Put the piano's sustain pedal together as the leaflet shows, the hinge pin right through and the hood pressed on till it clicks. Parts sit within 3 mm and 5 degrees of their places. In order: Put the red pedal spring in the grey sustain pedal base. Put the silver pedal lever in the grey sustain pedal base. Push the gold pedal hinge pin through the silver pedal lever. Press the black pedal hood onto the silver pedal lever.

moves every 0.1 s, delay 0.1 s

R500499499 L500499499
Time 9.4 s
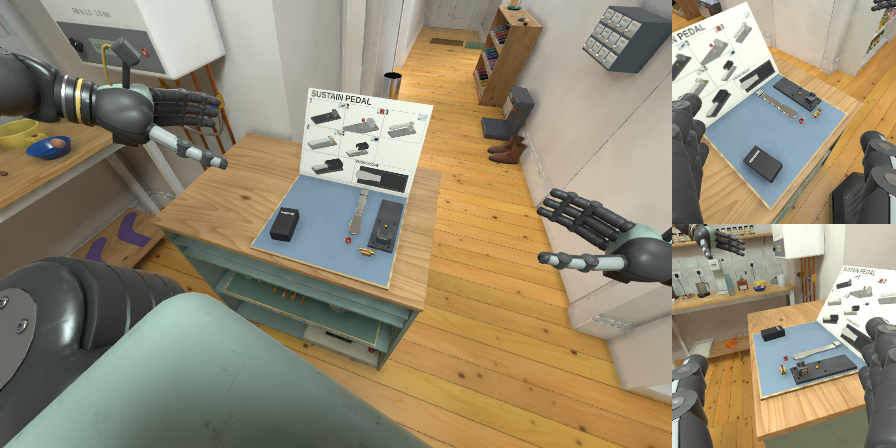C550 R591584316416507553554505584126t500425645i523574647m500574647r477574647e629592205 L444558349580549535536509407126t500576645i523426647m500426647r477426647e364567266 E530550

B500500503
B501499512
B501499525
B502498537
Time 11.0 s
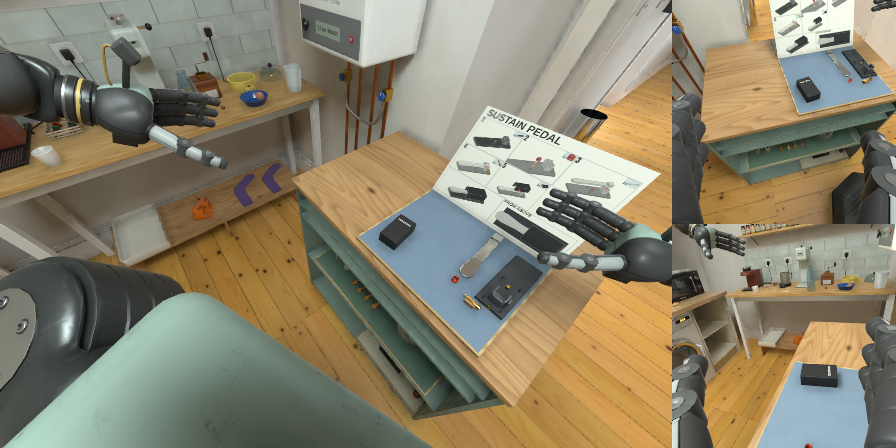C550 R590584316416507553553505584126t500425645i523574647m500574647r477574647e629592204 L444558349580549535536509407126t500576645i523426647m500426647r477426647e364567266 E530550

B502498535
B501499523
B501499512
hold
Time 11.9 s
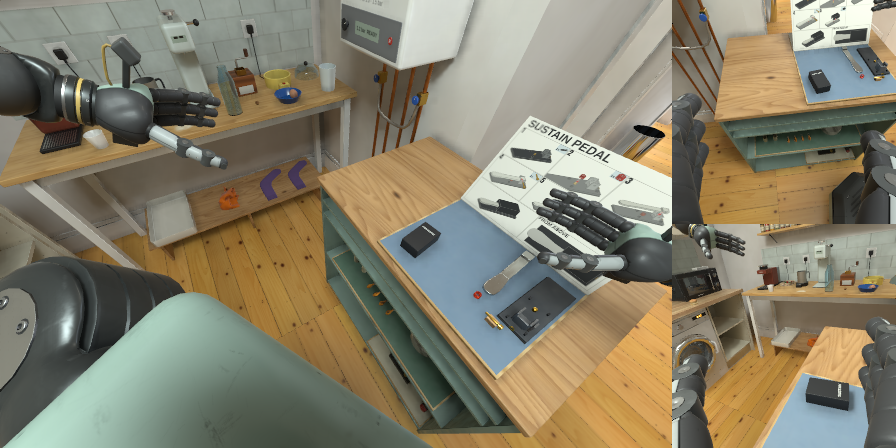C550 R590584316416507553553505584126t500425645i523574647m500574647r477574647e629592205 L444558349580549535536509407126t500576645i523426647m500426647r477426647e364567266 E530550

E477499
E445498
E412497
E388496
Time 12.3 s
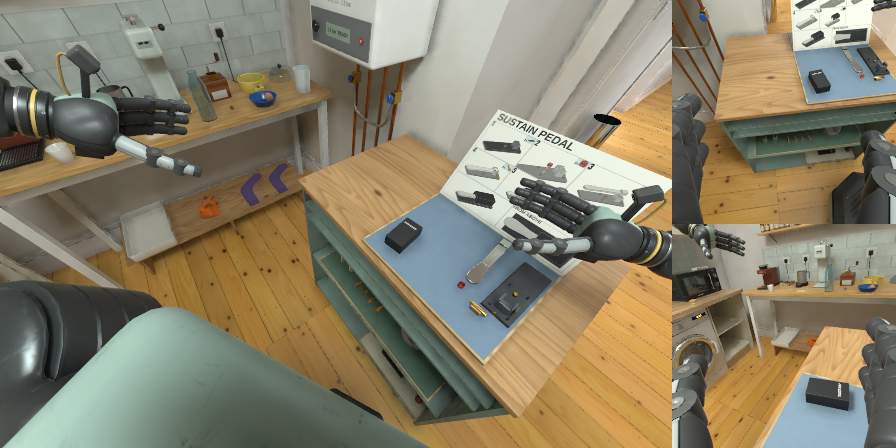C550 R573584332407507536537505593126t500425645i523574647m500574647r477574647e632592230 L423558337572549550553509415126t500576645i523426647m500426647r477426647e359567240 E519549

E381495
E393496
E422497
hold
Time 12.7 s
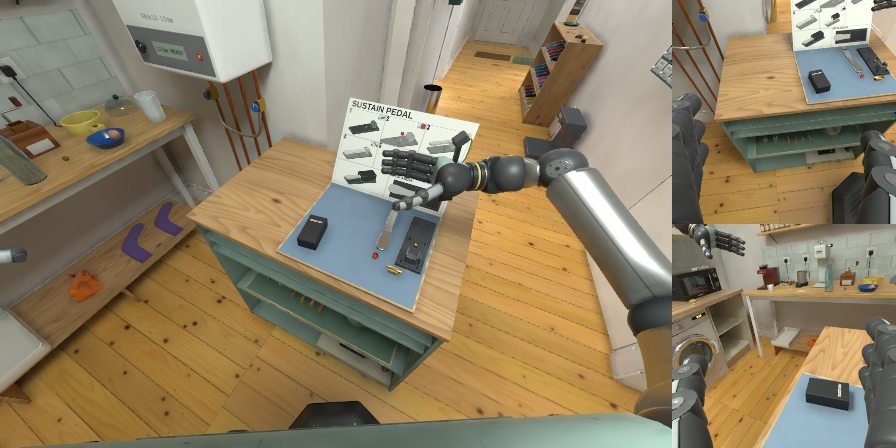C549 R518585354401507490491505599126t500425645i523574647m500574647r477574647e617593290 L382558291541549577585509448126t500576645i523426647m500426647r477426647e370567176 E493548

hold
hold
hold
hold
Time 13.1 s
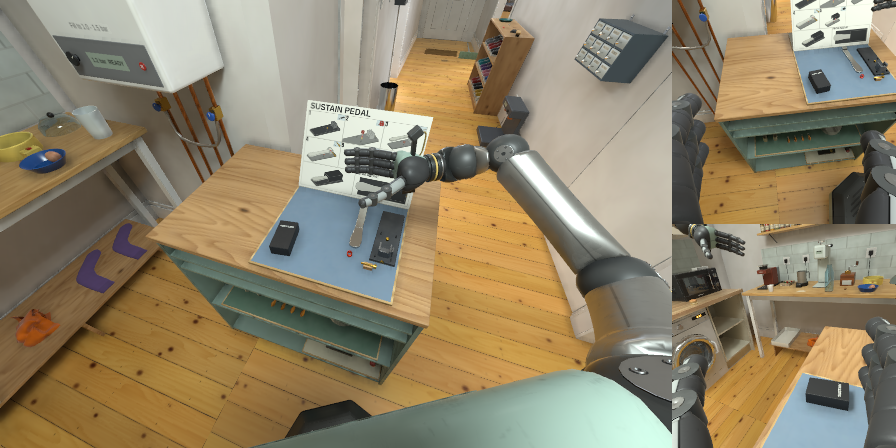C549 R510585355402507484484505599126t500425645i523574647m500574647r477574647e613593298 L378558283536549579588509454126t500576645i523426647m500426647r477426647e373567167 E489548

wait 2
Ri500502499r500502499
Ri500509496r500509496
Ri500514493r500514493
Ri500523487r500523487
Ri500516490r500516490
Ri500513491r500513491
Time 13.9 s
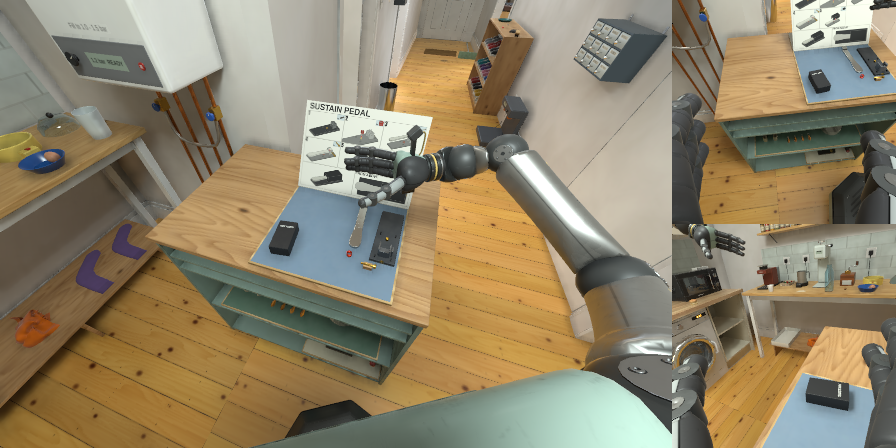C549 R510585355402507484484505599126t500425645i523594636m500574647r477594636e613593298 L378558283536549579588509454126t500576645i523426647m500426647r477426647e373567167 E489548

Ri500508493r500508493
hold
hold
R502503500501499498500t500503500m500497500
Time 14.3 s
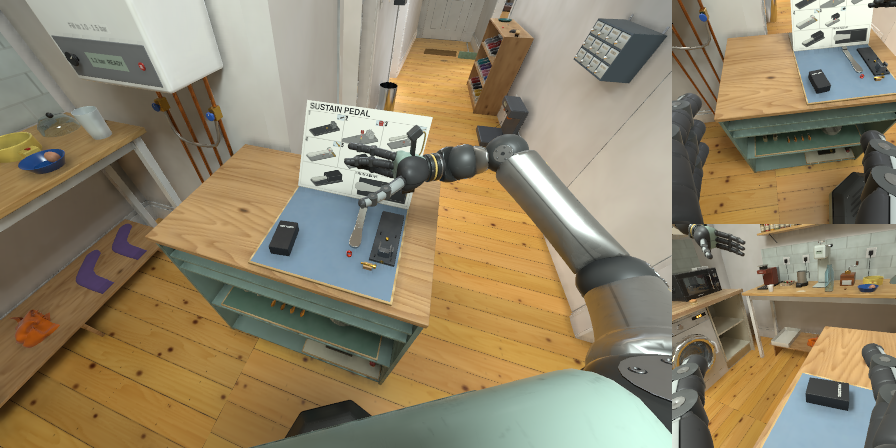C549 R510585355402507484484505599126t500424645i523601630m500574647r477601630e613593298 L378558283536549579588509454126t500576645i523426647m500426647r477426647e373567167 E489548

R503507501501497497500t500507500i500501499m500494500r500501499
R503509503501496496500t500510500m500491500
R503511503502496495500t500511500m500490500
R504513503503495494500t500510500m500489500
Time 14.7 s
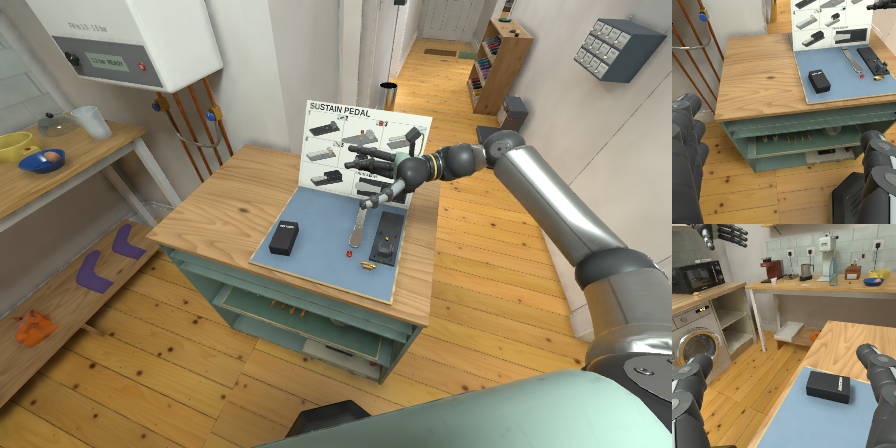C549 R511588356403512480480504598116t500432645i523602629m500566647r477602629e612589302 L378558283536549579588509454126t500576645i523426647m500426647r477426647e373567167 E489548

R505514503503495494500t500508500m500489500
R505516504503494493500t500506499m500489499e493479517
R505519505503493492500t500505499m500489499e492473520
R505520505504493492500t500506500m500489500e491472520
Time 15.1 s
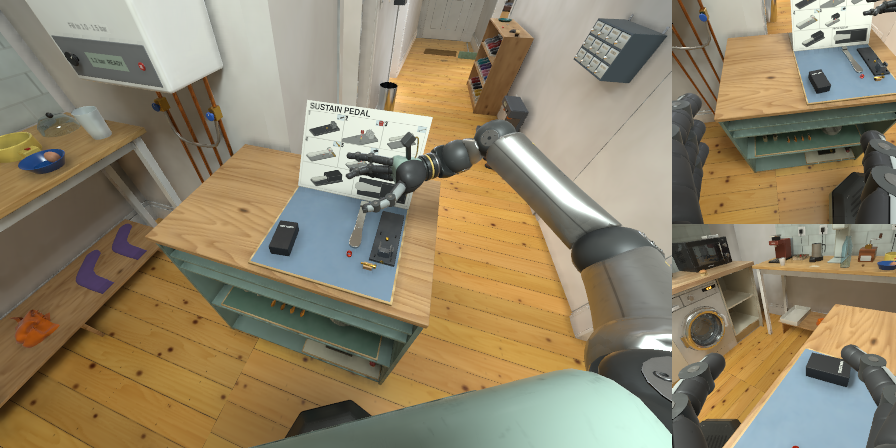C549 R513596358407522472472502596094t500441645i523602629m500553647r477602629e609580309 L378558283536549579588509454126t500576645i523426647m500426647r477426647e373567167 E489548

R505521505504493491500t500507500m500489500e487473520
R506522505504492491500t500509500m500489500e483471520
R506522504505492492500t500509500m500488500e482473519
R505522504505493492500t500509500m500488500e481477517
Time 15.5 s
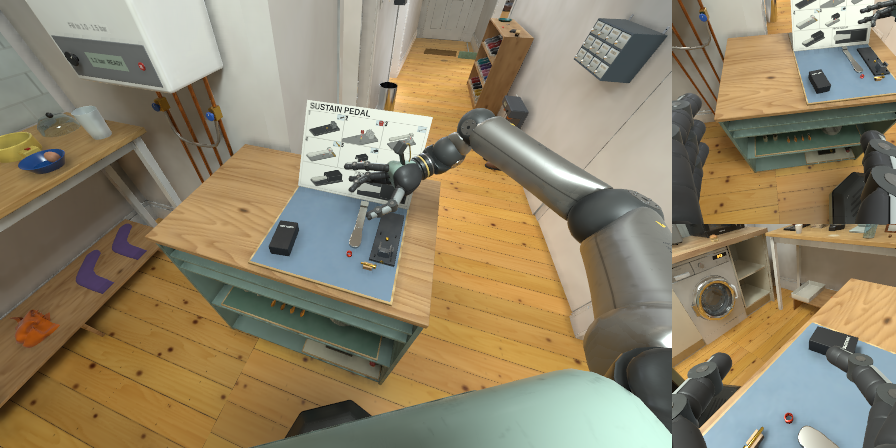C549 R515607361415536462460500591072t500450645i523602629m500539646r477602629e603568317 L378558283536549579588509454126t500576645i523426647m500426647r477426647e374567167 E489548

R504522503505493491500t500509500m500488500e479478515
R504522503506493492500t500509500m500488500e480480514
R504522503506493493500t500509500m500490500e480482513
R504523503505494493500t500509500m500495500e481485511
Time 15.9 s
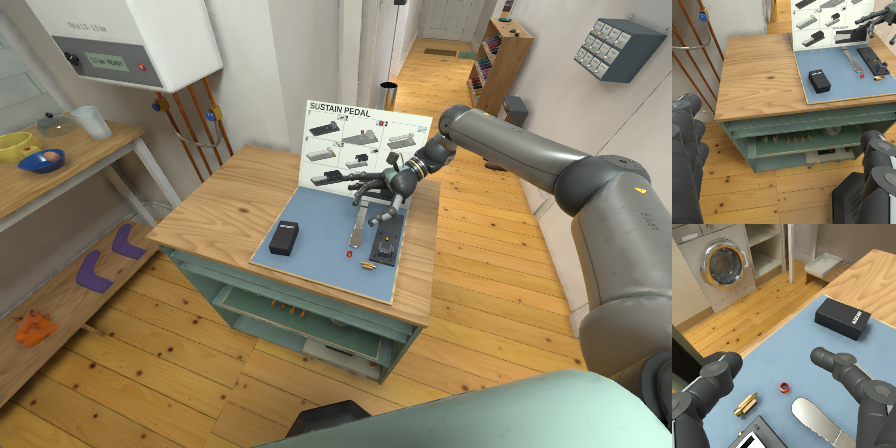C549 R517616362423548458451498587052t500458645i523602629m500527647r477602629e595559323 L379558283536549579588509454126t500576645i523426647m500426647r477426647e374567167 E489548

R503523503505494493500t500510500m500496500e480487510
R503522502506494493500t500511500m500498500e483490508
R503522501506494493500t500512499e484493507
R502522501506494494500t500504499i500500501m500494499r500500501e484496506
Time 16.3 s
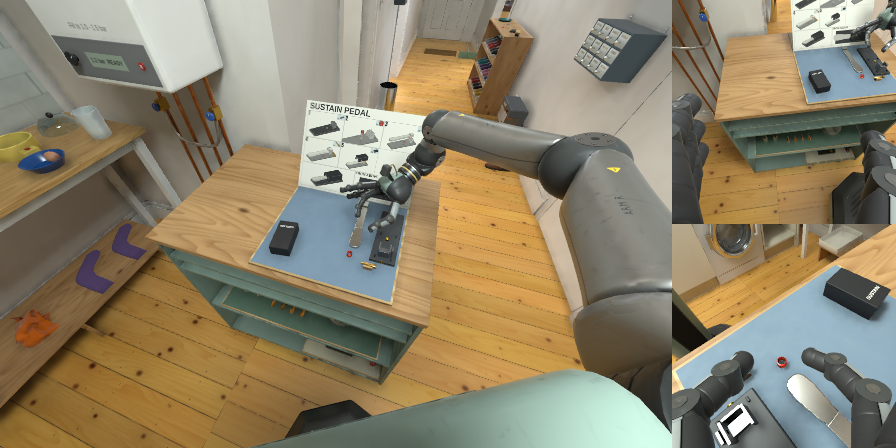C549 R518627364432558455443497582036t500468645i523602629m500522646r477602629e587555326 L379558283536549579588509454126t500576645i523426647m500426647r477426647e374567167 E489548

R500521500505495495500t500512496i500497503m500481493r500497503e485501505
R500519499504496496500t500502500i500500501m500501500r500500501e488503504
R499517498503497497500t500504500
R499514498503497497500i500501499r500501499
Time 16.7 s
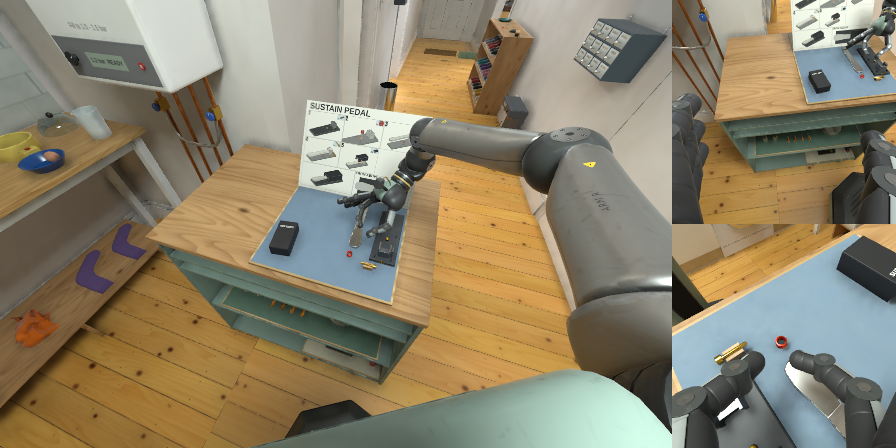C549 R518637364441566454436496577023t500476644i523602630m500516645r477602630e583556328 L379558283536549579588509454126t500576645i523426647m500426647r477426647e374567167 E489548

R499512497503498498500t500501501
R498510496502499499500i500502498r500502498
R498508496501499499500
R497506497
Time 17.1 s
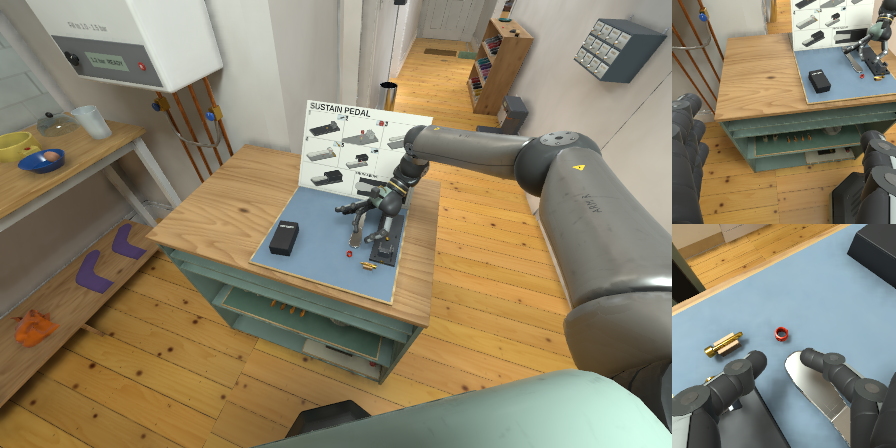C549 R517642363444569455434495575028t500476645i523600631m500522646r477600631e581558328 L379558283536549579588509454126t500576645i523426647m500426647r477426647e374567167 E489548

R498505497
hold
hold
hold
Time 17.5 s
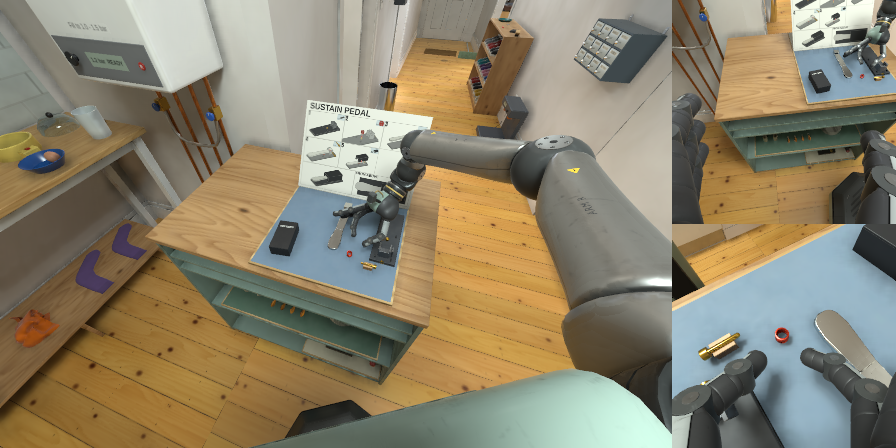C549 R516643362444569455434495575028t500476645i523600631m500522646r477600631e581558328 L379558283536549579588509454126t500576645i523426647m500426647r477426647e374567167 E489548

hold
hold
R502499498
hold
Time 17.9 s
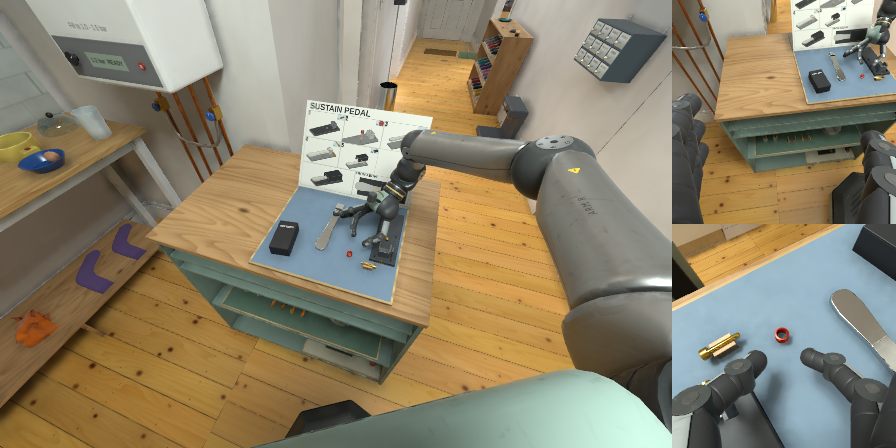C549 R516643362444569455434495575028t500476645i523600631m500522646r477600631e582558328 L379558283536549579588509454126t500576645i523426647m500426647r477426647e374567167 E489548

hold
hold
R501493495500508500500
R502487491500517500500
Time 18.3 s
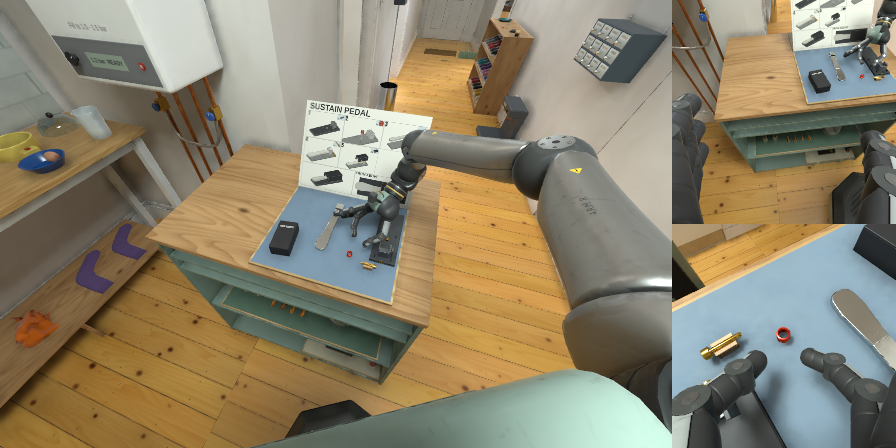C549 R516642361442569457437496578028t500476645i523600631m500522646r477600631e587559326 L379559283536549579588509454126t500576645i523426647m500426647r477426647e374567167 E489548

R506488487501526500500e568516463
R507493484501534501500e572517452
R505497484500537501500
R502500484500538501500
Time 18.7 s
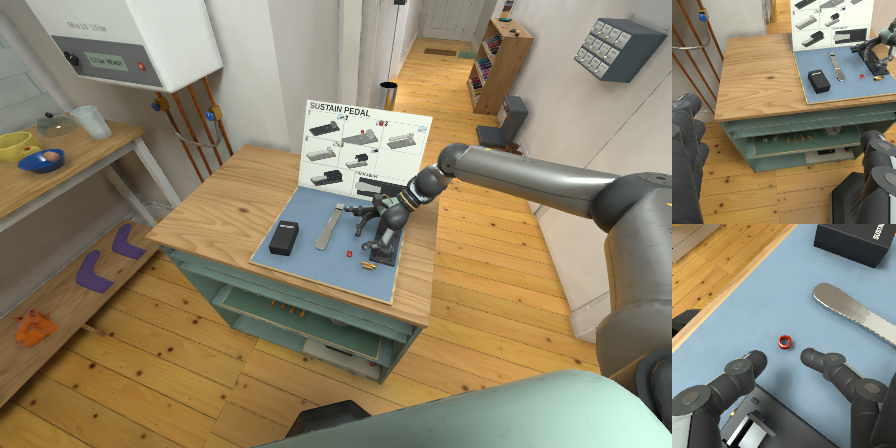C549 R517639356429570493486495599028t500477645i523601631m500522646r477601631e614566308 L378558283536549579588509454126t500576645i523426647m500426647r477426647e373567167 E489548

R499504486500536501500
R497507488500532502500
R495509491500524501500
R494510495500515501500
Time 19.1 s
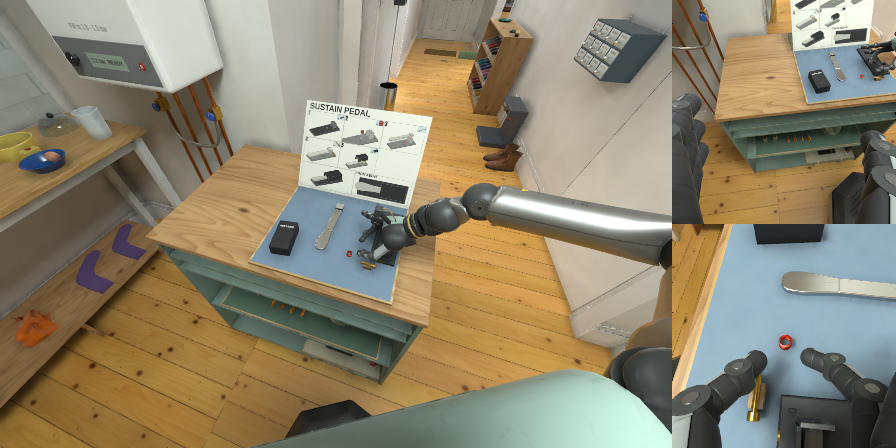C548 R517642353432570522526495597028t500477645i523601631m500522646r477601631e625569295 L378558283536549579588509454126t500576645i523426647m500426647r477426647e373567168 E489548

R496507498500507501500
R499503499500502500500
hold
hold
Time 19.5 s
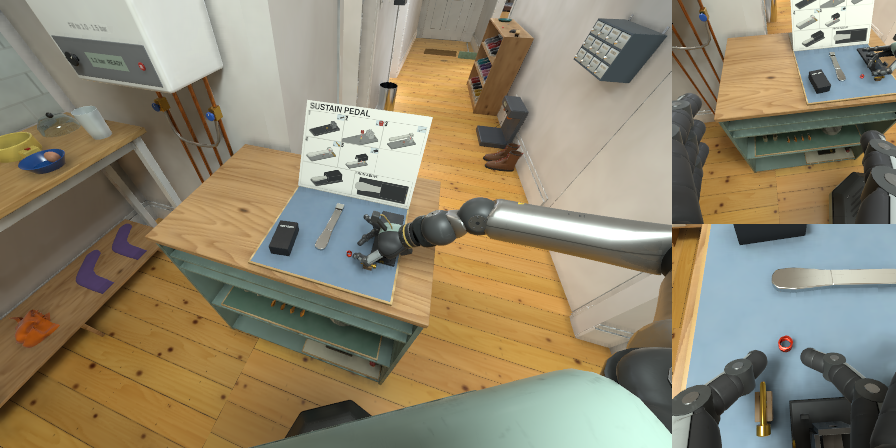C549 R515644352433569526532496595028t500477645i523601631m500522646r477601631e625571295 L378558283536549579588509454126t500576645i523426647m500426647r477426647e373567167 E489548

R496502501
R491506503
R488510505
R489512505
R492511503
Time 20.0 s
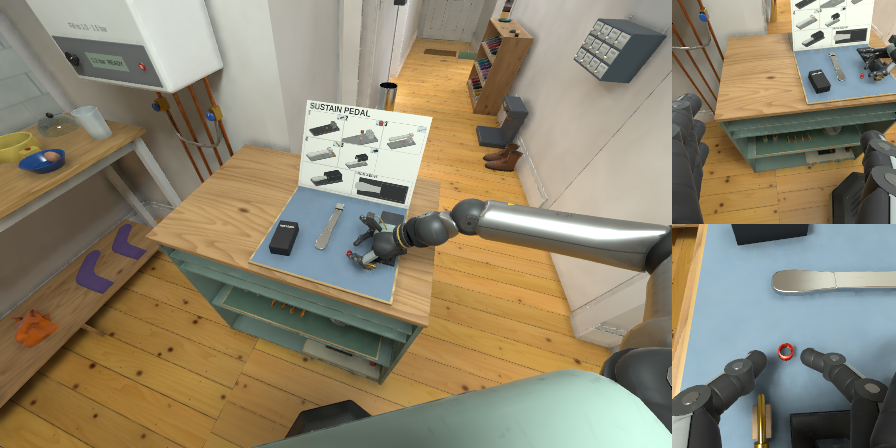C549 R511648354433569526532496595028t500477645i523601631m500522646r477601631e621574299 L378558283536549579588509454126t500576645i523426647m500426647r477426647e373567167 E489548

R496510501
R499508500
R500505500
R500502499
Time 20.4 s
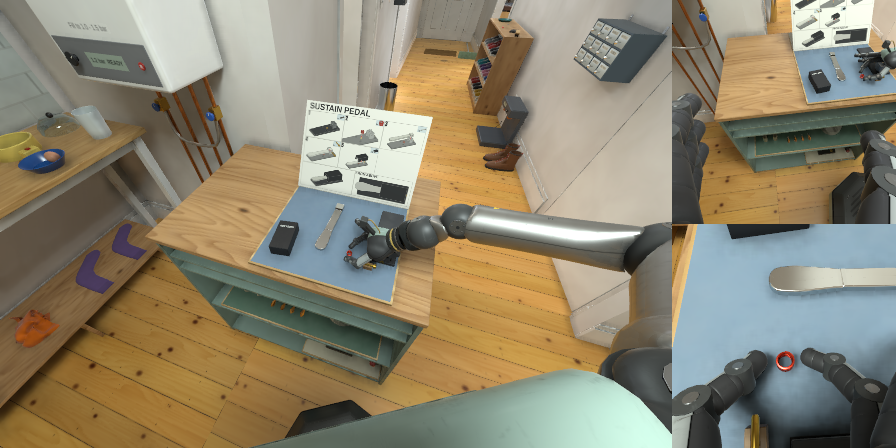C549 R509652355433569526532496595028t500477645i523601631m500522646r477601631e619576300 L378558283536549579588509454126t500576645i523426647m500426647r477426647e373567167 E489548

hold
R501500499
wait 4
R500499499t500502500i500502498m500499500r500502498
Rt500505500m500496500
hold
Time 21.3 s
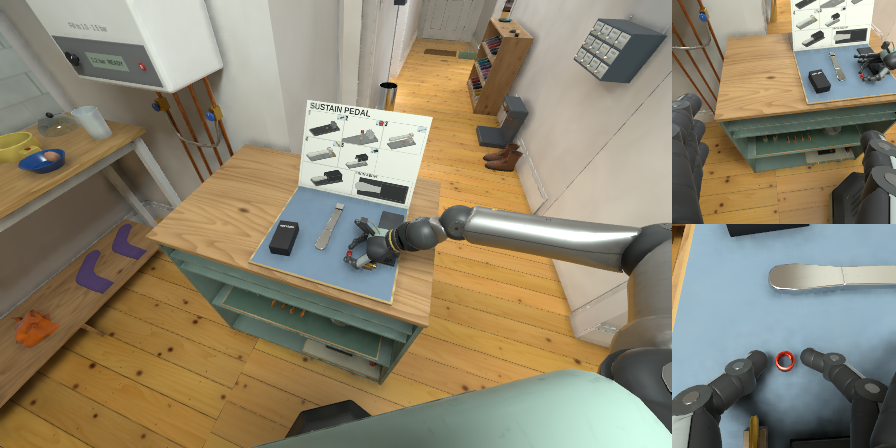C549 R509652355433569526532496595024t500479645i523600631m500520646r477600632e619576300 L378558283536549579588509454126t500576645i523426647m500426647r477426647e373567167 E489548

Rt500505500m500496500
Rt500505500m500496500
Rt500505500m500496500
Rt500505500m500496500
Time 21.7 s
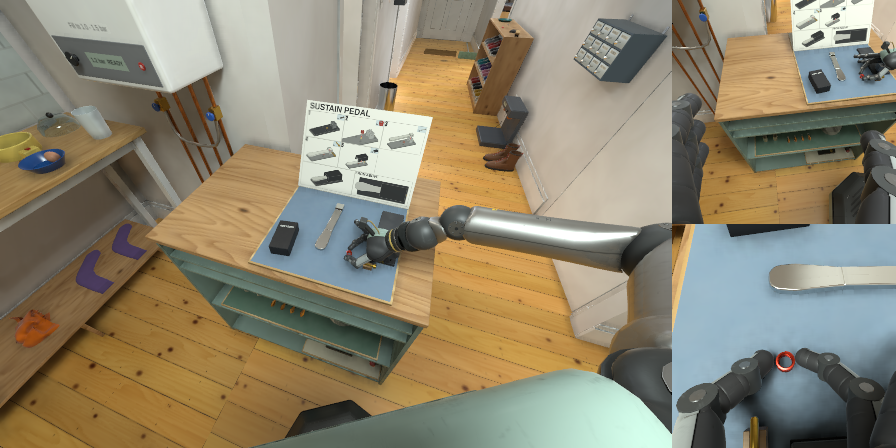C549 R509652355433569526532495595015t500484645i523600632m500516647r477600632e619576300 L378558283536549579588509454126t500576645i523426647m500426647r477426647e373567167 E489548

Rt500502500m500499500
Rt500503499i500502498m500495498r500502498
Rt500506497i500499500m500489495r500499500
Rt500509496i500496503m500485494r500496503
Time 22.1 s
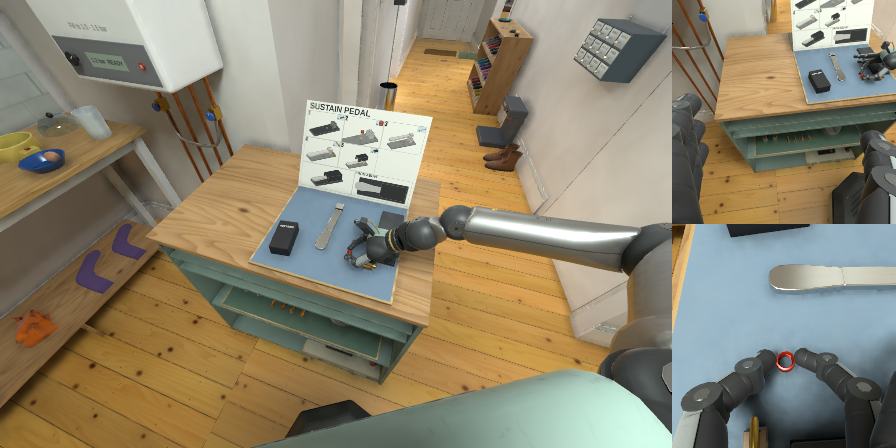C549 R509652355433569526532495595013t500485645i523599633m500515646r477599633e619576300 L378558283536549579588509454126t500576645i523426647m500426647r477426647e373567167 E489548

Ri500494505r500494505
Ri500495504r500495504
Ri500497502r500496502
Ri500497502r500497502
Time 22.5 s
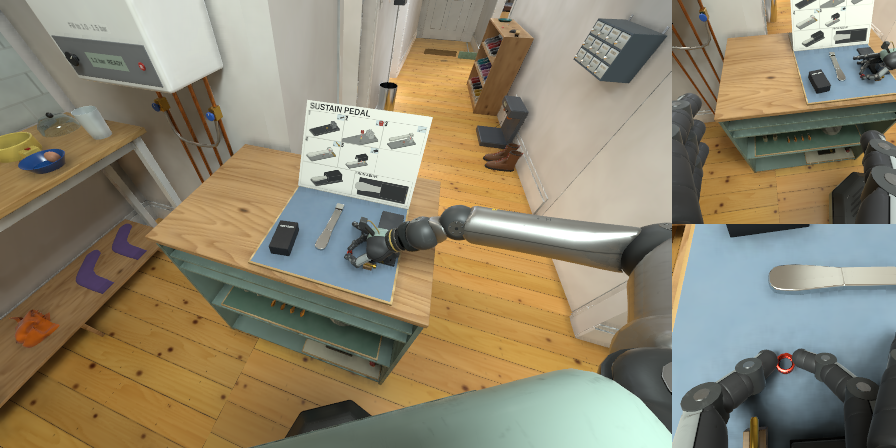C549 R509652355433569526532495595011t500486644i523591639m500514646r477592638e619576300 L378558283536549579588509454126t500576645i523426647m500426647r477426647e373567167 E489548

R501498499r500497502
R501493499i500497502r500494504e501494501
R502488500500502501500
R503483500501504502500
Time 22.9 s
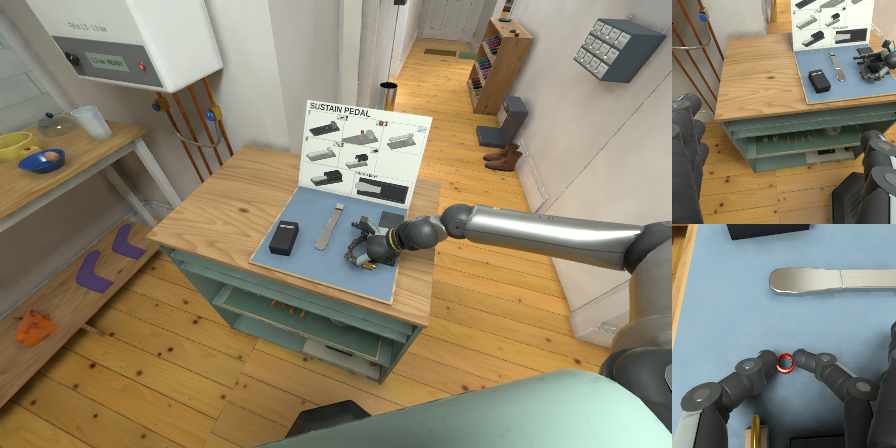C549 R510649355433569527534495594011t500486644i523588641m500514646r477587641e620575300 L378559283536549579588509454126t500576645i523426647m500426647r477426647e374567167 E489548

R506480500502507504500
R511477502503514507500
R515476503505522509500
R518479504507528510500
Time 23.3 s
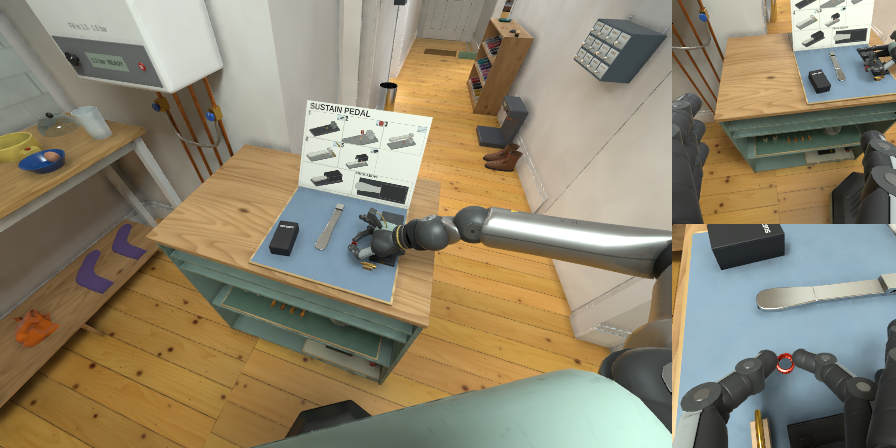C549 R515639357436560549557495582011t500486644i523587641m500514646r477586642e626573292 L378558283536549579588509454126t500576645i523426647m500426647r477426647e374567167 E489548

R520483505507532509500
R522488507506534507500
R522493508505536504500e492519504
R521498508501537501500
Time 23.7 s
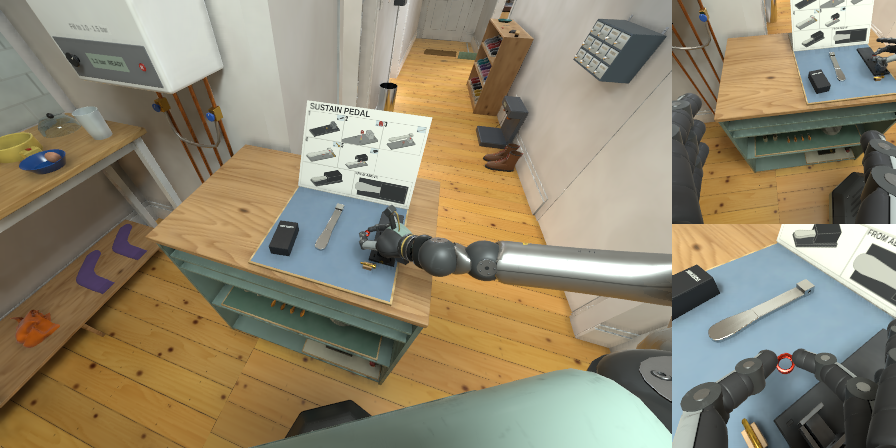C548 R523634361460550577588495548011t500486644i523587641m500514646r477586642e627577289 L378558283536549579588509454126t500576645i523426647m500426647r477426647e373567168 E489548

R520500508497535499500
R516502507494530499500
R513503506493525499500
R513503506493523499500
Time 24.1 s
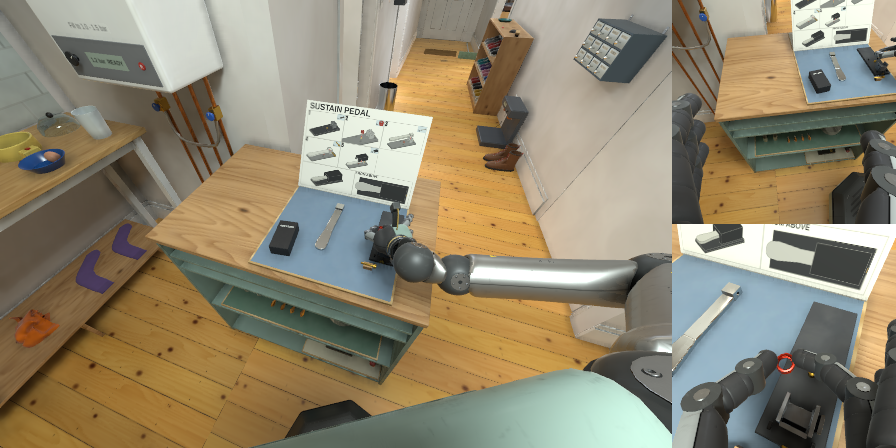C549 R533635364502558581600496500011t500486644i523587641m500514646r477586642e619591292 L378558283536549579588509454126t500576645i523426647m500426647r477426647e374567167 E489548

R514507507491523500500
R513510508490523501500
R511515506492519501500
R507515505496512501500
